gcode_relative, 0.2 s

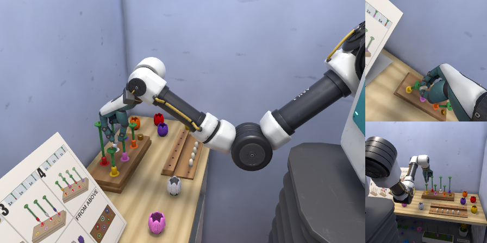R 607 -181 171, 0 0 -100, 100 -1 0, 7, tips 15 34 125, 24 56 126, 6 56 126, -10 41 61, -21 40 56. Base. Camera 292 452 597, 16 -86 -48, -98 -20 3

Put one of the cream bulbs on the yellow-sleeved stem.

G91 G1 X8.8 Y4.1 Z-4.8 A0.1 B0.5 C-0.7 S0.0
